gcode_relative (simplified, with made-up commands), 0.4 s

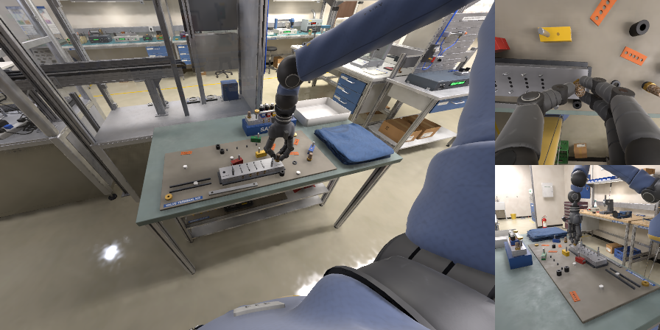R 642 -353 76, -1 0 -100, -6 -100 0, 5, tips 0 -15 176, 15 12 178, -15 13 178. Base. Head -19 44. Camera 133 -33 585, 68 -23 -70, -33 -95 0

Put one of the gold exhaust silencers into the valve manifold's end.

G91 G1 X-0.5 Y0.2 Z8.4 A0.0 B0.0 C0.0 S0.0
M100 (thumb) 0.0 -2.8 1.2
M100 (index) 0.0 1.7 0.2
M100 (middle) 0.0 2.0 0.5
